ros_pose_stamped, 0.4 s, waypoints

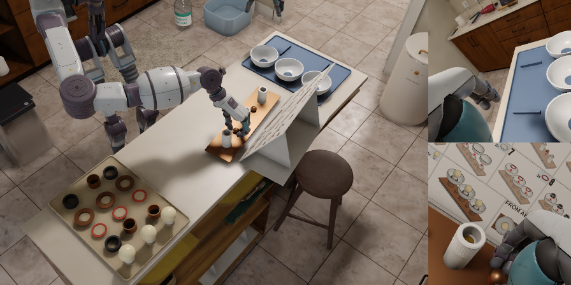R 758 154 44, 0 -1 -100, 94 34 -1, 23, tips 19 36 153, 34 78 154, 9 81 155. L 382 610 195, 1 0 -100, -70 -71 0, 119, tips 22 14 152, 34 -130 153, 9 -130 155. Camera 1557 -551 1267, -50 38 -78, 60 80 0
right_pose: {position: {x: 0.7583, y: 0.1543, z: 0.0435}, orientation: {x: 0.574, y: 0.819, z: -0.005, w: 0.001}}
right_gripper: {position: 0.0226}
right_thumb: {thumb_x: 0.0193, thumb_y: 0.0364, thumb_z: 0.1530}
right_index: {index_x: 0.0340, index_y: 0.0784, index_z: 0.1545}
right_middle: {middle_x: 0.0093, middle_y: 0.0805, middle_z: 0.1547}
left_pose: {position: {x: 0.3817, y: 0.6104, z: 0.1952}, orientation: {x: 0.925, y: -0.381, z: 0.003, w: 0.000}}
left_gripper: {position: 0.1190}
left_thumb: {thumb_x: 0.0219, thumb_y: 0.0135, thumb_z: 0.1516}
left_index: {index_x: 0.0339, index_y: -0.1301, index_z: 0.1534}
left_middle: {middle_x: 0.0087, middle_y: -0.1298, middle_z: 0.1548}

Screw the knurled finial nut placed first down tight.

right_pose: {position: {x: 0.7578, y: 0.1554, z: 0.0426}, orientation: {x: 0.567, y: 0.824, z: 0.001, w: -0.004}}
right_gripper: {position: 0.0016}
right_thumb: {thumb_x: 0.0232, thumb_y: 0.0539, thumb_z: 0.1486}
right_index: {index_x: 0.0325, index_y: 0.0701, index_z: 0.1521}
right_middle: {middle_x: 0.0084, middle_y: 0.0718, middle_z: 0.1517}
left_pose: {position: {x: 0.3819, y: 0.6122, z: 0.1941}, orientation: {x: 0.925, y: -0.381, z: 0.003, w: 0.001}}
left_thumb: {thumb_x: 0.0218, thumb_y: 0.0136, thumb_z: 0.1515}
left_index: {index_x: 0.0331, index_y: -0.1296, index_z: 0.1533}
left_middle: {middle_x: 0.0087, middle_y: -0.1299, middle_z: 0.1548}
